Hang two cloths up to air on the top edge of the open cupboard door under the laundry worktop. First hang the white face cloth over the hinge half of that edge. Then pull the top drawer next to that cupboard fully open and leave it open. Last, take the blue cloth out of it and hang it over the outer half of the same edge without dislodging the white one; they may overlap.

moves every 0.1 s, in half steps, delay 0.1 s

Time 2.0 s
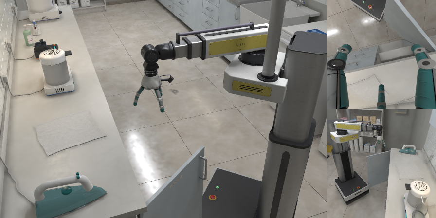C533 R480712597500600500456500410142t500418647i571541647m429541647e505651604

hold
R485500498496504501500t500504500i497498500m503498500
R460500492488510503500t500507500i494497500m506497500
R435498489483518505500t500510500i491495500m508495500
R420496487478524504500t500510500i491495500m509495500
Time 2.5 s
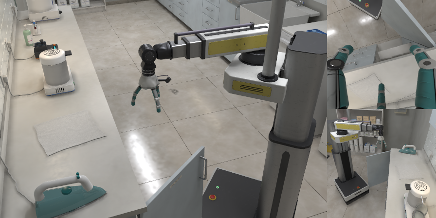C533 R473712595498600493451493413134t500425647i565537647m435537647e499651606

R410494490476526505500t500509500i491495500m509495500
R402490492474528505500t500507500i491495500m509495500
R398488497473528508500t500505500i491495500m509495500
R397486502473528508500t500505500i491495500m509495500
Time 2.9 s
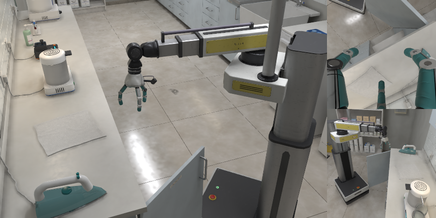C533 R454710593492597477436478427110t500435647i554531647m446531647e484650612

R398484508472528506500t500506500i491494500m509495500
R399482511472530506500t500507500i491494500m509494500
R399480516472530506500t500508500i491494500m509494500
R398476520474530505500t500508500i490495500m510494500
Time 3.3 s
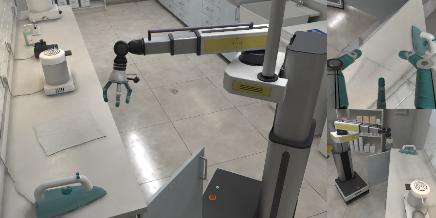C533 R433707594483591462424463447089t500443647i543525647m456525647e469651620

R395474527474530505500t500508500i490494500m510494500
R398474530474530505500t500508500i495498500m505497500
R400472536472528506500t500508500i495497500m505498500
R399470541472528506500t500509500m504498500
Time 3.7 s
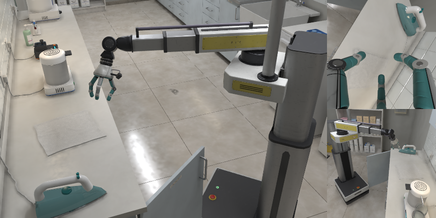C533 R412701600472583451416454471070t500453647i535520647m465520647e455650631

R401470546472528506500
R404470550474528505500t500508498i489494497m511494497
R407468553474528505500t500502500i499499500m501500500
R408466557474528503500t500501500i499500500m500500499
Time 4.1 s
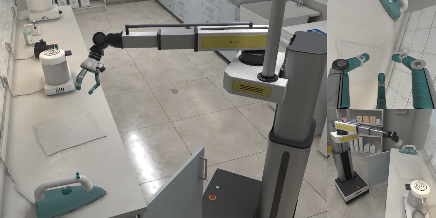C533 R392695609459572444415448496052t500462646i528516646m472516646e443651643

R411466562474528503500t500501501i504502501m496502501
R414466565476528503500t500502500
R417466569476526505500
R420466570476526505500
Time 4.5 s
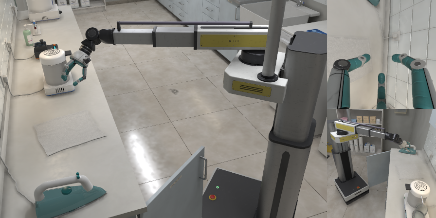C533 R374688622447561441417449521057t500463647i531518647m469518647e432650655

R423468573476524505500
R431470571476522503500
R440472567478520504500
R448476560482518503500
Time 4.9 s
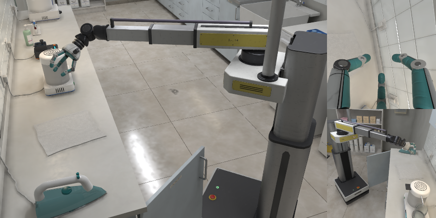C533 R360682636437551441423452542057t500463647i532518647m469518647e424651668

R460480549486514502500
R468482540488512501500
R479486529492508502500
hold
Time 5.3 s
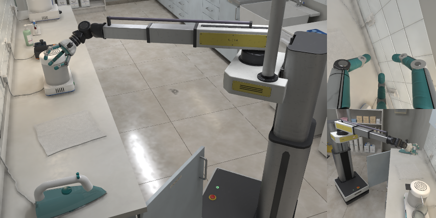C533 R353678645432545442427455552057t500463647i532518647m469518647e420651675

hold
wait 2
R500500500
R500504500
R500512500e499510498
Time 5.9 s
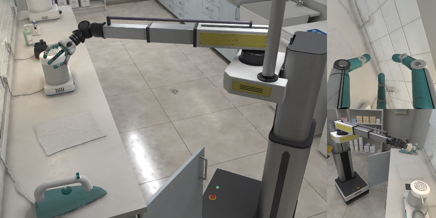C533 R352678645431544443427455552057t500463647i532518647m469518647e420651675

R500522500e499520498
R500532500e499530498
R500538500e499538498
R500546500e499542498
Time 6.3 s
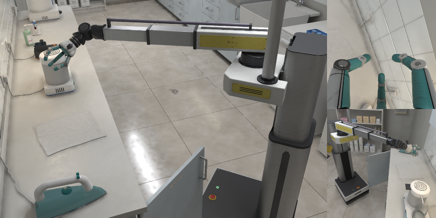C533 R352683645431545443427455552057t500463647i532518647m469518647e420657675

R500554500e498546499
R500562500e497548497
R500560500e497548497
R500556500e499548498
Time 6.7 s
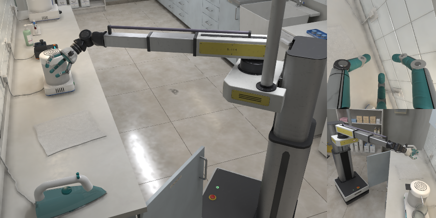C533 R352694645432546443427456552057t500463647i532518647m469518647e419666675

R500556500e499548498
R500554500e500548500
R500552500e500548500
R501552502e500548500
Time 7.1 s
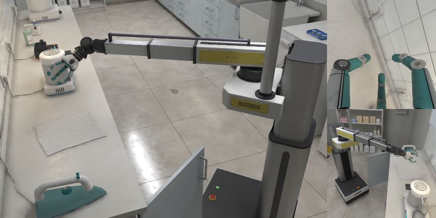C533 R352704645432546443427456552057t500463647i532518647m469518647e419676675

R501554502e500548500
R500554500e499548498
R500554500e499548498
R500554500e499548498
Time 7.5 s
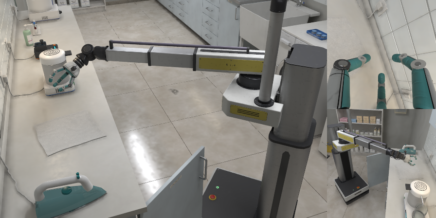C533 R352714645432546443427456552057t500463647i532518647m469518647e419686675

R500554500e500548500
R500554500e499548498
R500554500e499548498
R500556500e499548498
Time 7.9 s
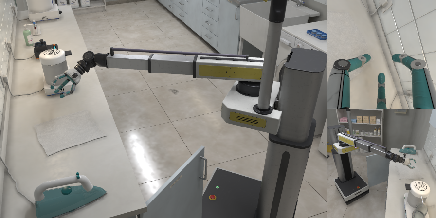C533 R352724645432546443427456552057t500463647i532518647m469518647e419696675

R500554500e499548498
R500552500e502548499
R500552500e502548499
R501554502e502548499
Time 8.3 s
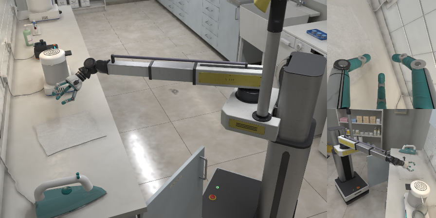C533 R352733645432546443427456552057t500463647i532518647m469518647e419706675

R500556500e499548498
R500554500e499548498
R500554500e501548498
R500552500e502548499
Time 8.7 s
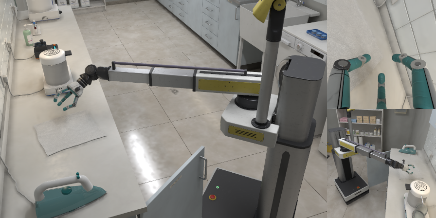C533 R352744645432546443427456552057t500463647i532518647m469518647e419716675

R502550501e502548499
R502542499e504548501
R500534500e502540501
R498522501e500526500
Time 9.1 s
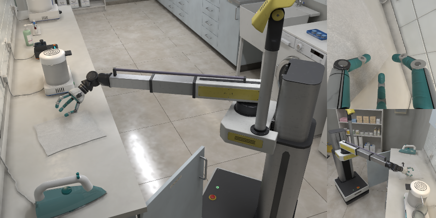C533 R352753645431545443427455552057t500463647i532518647m469518647e420726675

R500510500e500510500
hold
hold
R500500500
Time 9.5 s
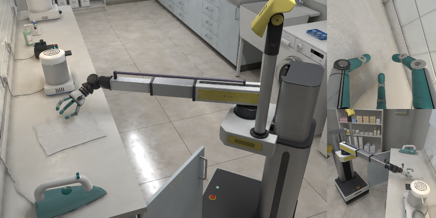C533 R352755645431545443427455552057t500463647i532518647m469518647e420727675

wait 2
R490512493505500495500
R482526486509500489500
R481532484511500487500
R487530491511502487500
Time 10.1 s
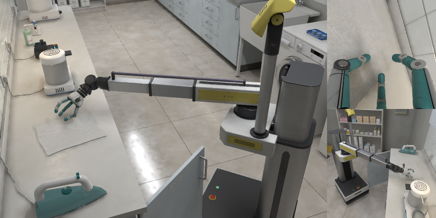C533 R350759643434551445425457550057t500463647i532518647m469518647e416727672

R495526495509502487500
R497522497507500490500
R500514500m499500500
R498510501503500497500
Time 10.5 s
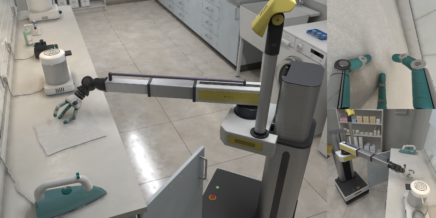C533 R349762642437558448422460549054t500467645i532518647m471521646e413727670

R497508503504500499500t500495501m496498500
Rt500493502m495496501
Rt500492502m494496501
Rt500499502i497498500m499495501
R497502503501500502500t500501502i495498500m501494501
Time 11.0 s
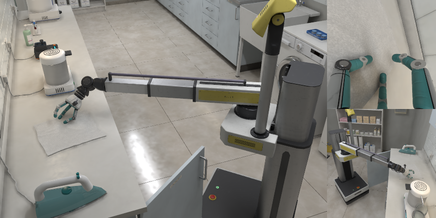C533 R350763642438558448422460549052t500468645i531518647m472521646e413727670

Rt500501502m501494501
R499502502t500502501i495498500m502494500
R499502502502498501500t500503501i496497500m502495500
R499504502t500503501i496497500m503495500
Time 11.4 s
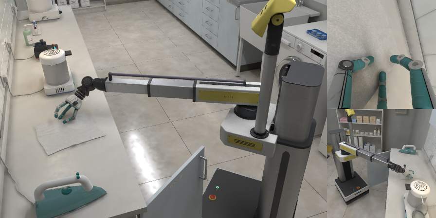C533 R350763643437558448422460549040t500474646i526515647m477516646e413727670

R501504502502500499500t500503501i496497500
Rt500504501i496497500m502496501
R500504500502500499500t500504501i496497500m502496501
R499504502t500504500i495497500m502496500
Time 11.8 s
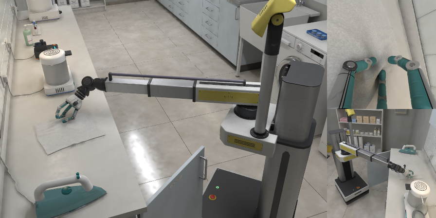C533 R350763643438559448422460548029t500480646i521512647m481513647e413727670

R501504502502500499500t500505500i495498500m503496500
R501504502t500504500i495498500m503496500
R500504500501500498500t500504501i495498500
R500504500t500504501i495497500m502496501
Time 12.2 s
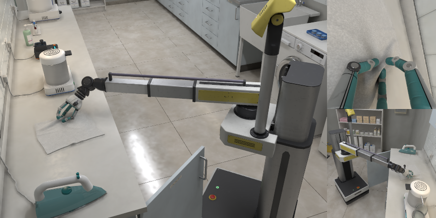C533 R350764643438560449422460548017t500486646i516509647m486511646e413727670

R501504502t500504501i495497500m502496501
R502504501502500499500t500504500i495497499m502496500
Rt500505500i495497500m503495500
R500504500t500505500i495497500m503495500
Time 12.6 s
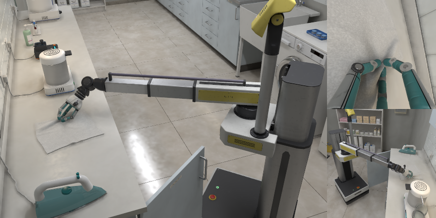C533 R350764643439561450422460548007t500491647i511507647m490509647e413727670

R501504502501500498500t500505500i495497500m503495500
Rt500501499i494496499m504494499
Ri493495499m500496499
Rt500507496i491494494m507491495
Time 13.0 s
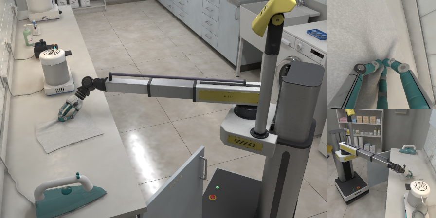C533 R351765643439561450421460548005t500492647i509506649m491510648e413727670

R498504501t500517491i479487485m519485486
Rt500526484i469482473m529479475
Rt500527482i467481470m531477472
hold
Ri469486473
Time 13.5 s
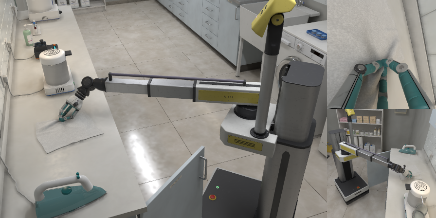C533 R351765643439561450421461547001t500495646i507500646m493511646e413727670

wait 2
R498500501
R498492501e499490502
R498480501i468486472e499478502
R500466500e499466502
R500456500e501458502
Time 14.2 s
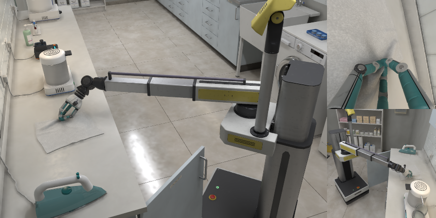C533 R350762643439562450421461547001t500495646i508500646m493511646e413724670

R500446500e501454504
R501438502e504452505
R502440501e504452505
R500442500e503452503
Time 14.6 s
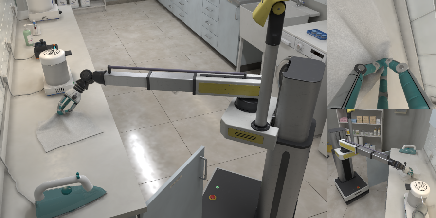C533 R351751644438560449422460548001t500495646i508500646m493511646e414714670

R499446498e498452501
R500444500e501452502
R500444500e501452502
R500444500e501452502
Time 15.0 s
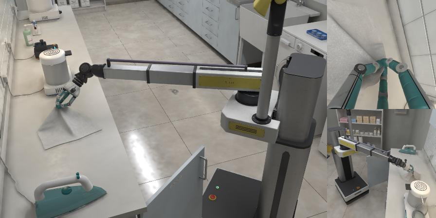C533 R350741643438560449422460548001t500495646i508500646m493511646e414704670

R500446500e500452500
R500444500e501452502
R500446500e501452502
R500444500e501452502
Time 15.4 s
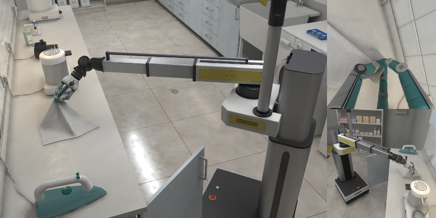C533 R350731643438560449422460548001t500495646i508500646m493511646e414694670

R500444500e501452502
R500446500e501452502
R500446500e501452502
R500446500e501452502
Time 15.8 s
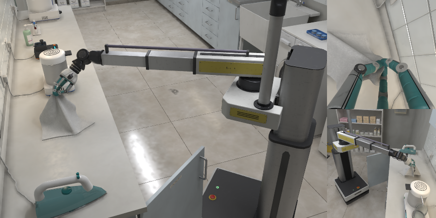C533 R350721643438560449422460548001t500495646i508500646m493511646e414684670

R502448499e500452500
R500454500e498452499
R500466500e496460499
R500478500e496476499
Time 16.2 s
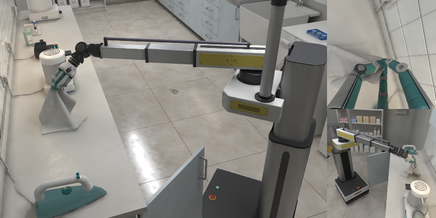C533 R350712643439561450421461547001t500495646i508500646m493511646e413674670

hold
hold
hold
hold
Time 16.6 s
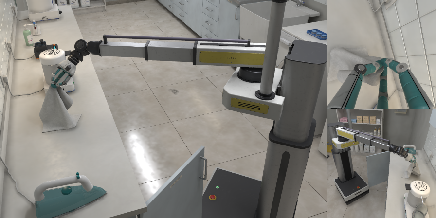C533 R350711643439562450421461547001t500495646i508500646m493511646e413673670

hold
hold
hold
R500500500
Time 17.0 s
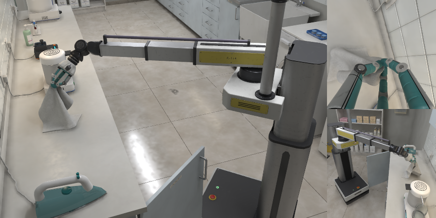C533 R350711643439562450421461547001t500495646i508500646m493511646e413673670

hold
R502500499
R519498486498498501500
R543494469497498503500
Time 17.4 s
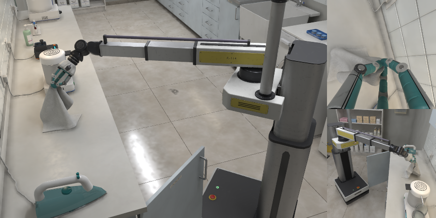C533 R351711643439561449421461547001t500495646i508500646m493511646e414673669

R568492452497498505500
R581490442497500505500
R590490436495498505500
R593490433495498505500
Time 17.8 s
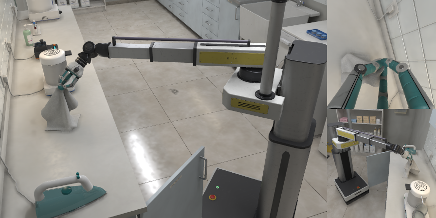C533 R367709632438558448422459547001t500495646i508500646m493511646e430673661

R595490432495496505500
R595490430
R594492428497496503500
R594492428497494503500
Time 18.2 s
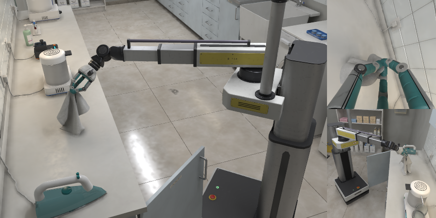C533 R386707618437555445422458547001t500495646i508500646m493511646e450673649

R592492429497494503500
R592492429497494503500
R592494429497494503500
R592494429499492502500
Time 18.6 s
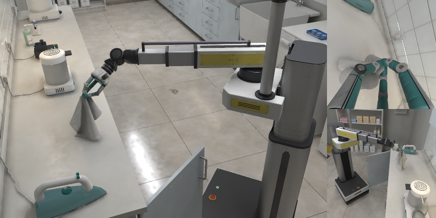C533 R404706603439553442421458545001t500495646i508500646m493511646e468673639

R592496427499492502500
R592496427498492501500
R592498427498492501500
R592498427498492501500
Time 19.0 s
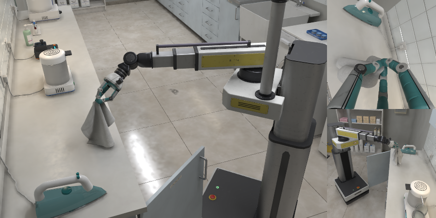C533 R423705588441552438419457541001t500495646i508500646m493511646e485673628

R591498425498490501500
R589500425500490500500
R589500425500490500500
R589500425500488500500
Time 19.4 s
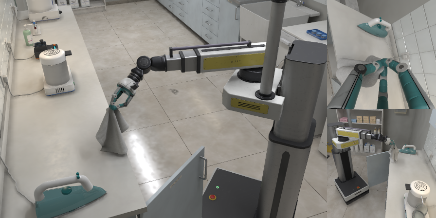C533 R441705573445552435417457536001t500495646i508500646m493510646e501673618

R589500423500488500500
R587502424500488500500
R589504423499486498500
R589504423501486498500
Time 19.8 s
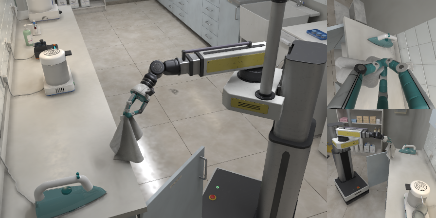C533 R459706558451552430414457529001t500495646i508500646m493510646e514673608

R586504422501486498500
R586502420502486499500
R584504421502484499500
R584506421501484498500
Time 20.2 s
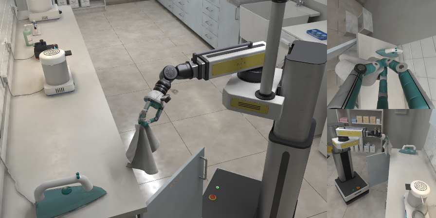C533 R477706542458554427412458520001t500495646i508500646m493510646e526673598

R584506421503484497500
R582508421503484497500
R576508423503484497500
R569508429503486497500
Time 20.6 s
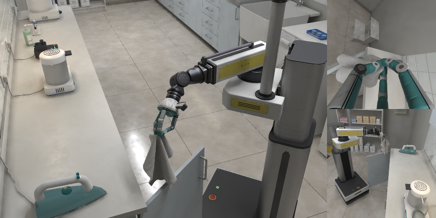C533 R494708526466556425409459510001t500495646i508500646m493510646e535673587

R562506439502488499500
R554504450502490499500
R543504461502492499500
R533502470502494499500
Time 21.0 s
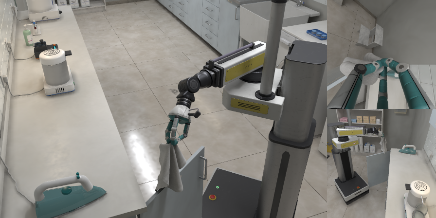C533 R505709515472558424409459503001t500495646i508500646m493510646e542674579

R520500482502496499500
R509500493
hold
hold
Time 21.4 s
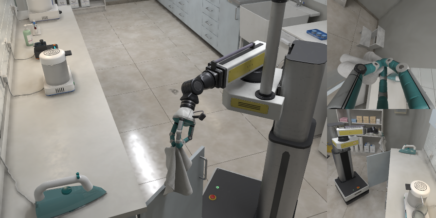C533 R508709513473559424409459501001t500495646i508500646m493510646e543673577

hold
R500504500
R500512500e500512500
R500524500e500524500
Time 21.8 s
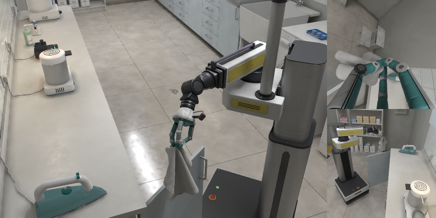C533 R508710513473559424409459501001t500495646i508500646m493510646e543674577

R500536500e500536500
R500546500e500544500
R500556500e497548497
R500562500e496548495
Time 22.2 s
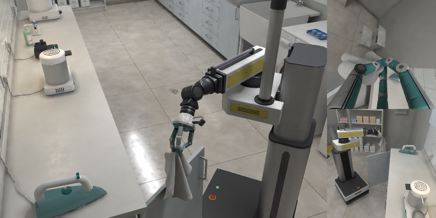C533 R508719512473559424409459501001t500495646i508500646m493510646e543683577

R500560500e497548497
R501556502e499548498
R501554502e500548500
R500554500e500548500
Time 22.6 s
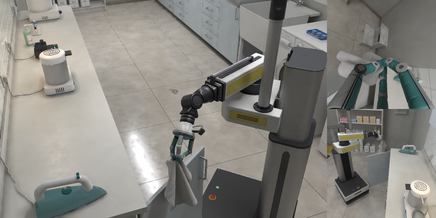C533 R508730513473560425408460500001t500495646i508500646m493510646e543693576

R500552500e498548499
R500554500e498548499
R501554502e498548501
R500554500e498548499
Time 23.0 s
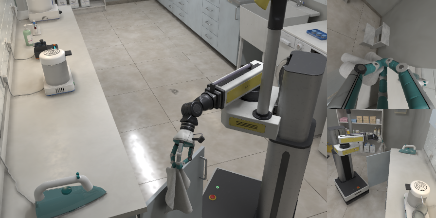C533 R508740513473560425408460500001t500495646i508500646m493510646e543703576

R500556500e498548499
R500554500e498548499
R500554500e499548498
R500552500e500548500
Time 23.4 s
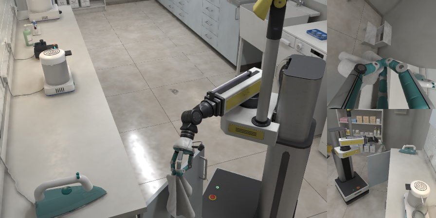C533 R508750513473560425408460500001t500495646i508500646m493510646e543713576

R500546500e501548502
R500534500e501542504
R501520502e501524504
hold
